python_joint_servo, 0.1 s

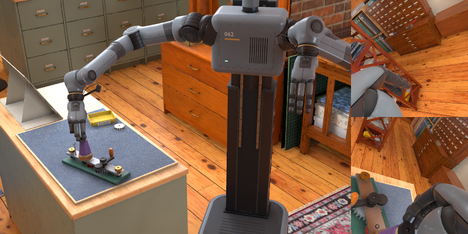R joints -26 73 17 92 97 -51 -38, 438 -597 154, -2 0 -100, 95 31 -1, 30, tips 17 24 124, 26 70 125, 6 70 125, -13 40 65. L joints 45 64 -19 127 60 -98 52, 566 219 444, 0 1 -100, -100 1 0, 96, tips 17 13 122, 29 -106 123, 6 -107 125, -18 -107 121. Torso joints 718. Base. Camera 1977 254 1094, -85 -26 -45, -27 96 -3
right.servo_j([-0.450, 1.269, 0.294, 1.608, 1.701, -0.890, -0.662])
right.gripper.move(0.030)
right.move_thumb(0.017, 0.024, 0.124)
right.move_index(0.026, 0.070, 0.125)
right.move_middle(0.006, 0.070, 0.125)
right.move_ring(-0.013, 0.040, 0.065)
left.servo_j([0.777, 1.125, -0.324, 2.219, 1.041, -1.717, 0.916])
left.gripper.move(0.096)
left.move_thumb(0.017, 0.013, 0.122)
left.move_index(0.029, -0.106, 0.123)
left.move_middle(0.006, -0.107, 0.125)
left.move_ring(-0.018, -0.107, 0.121)
torso.move(0.718)
base.move(0.000, 0.000, 0.000)

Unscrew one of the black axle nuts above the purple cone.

right.servo_j([-0.592, 1.294, 0.284, 1.764, 1.373, -0.677, -0.078])
right.gripper.move(0.028)
right.move_index(0.026, 0.069, 0.125)
right.move_middle(0.006, 0.069, 0.124)
right.move_ring(-0.013, 0.040, 0.066)
left.servo_j([0.782, 1.123, -0.328, 2.215, 1.040, -1.718, 0.916])
base.move(0.000, 0.000, 0.001)
